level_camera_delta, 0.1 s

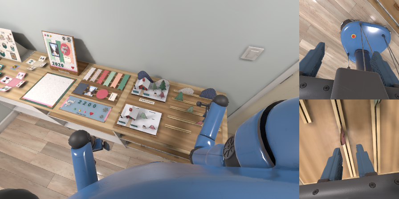R 381 795 355, 0 100 -1, 30 1 96, 30. L -285 743 141, 1 100 0, 98 -1 22, 94. Base. Camera 898, 0 84 54, 100 0 0

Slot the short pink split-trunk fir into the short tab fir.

R499508491501500500500 L500500500 B500500500
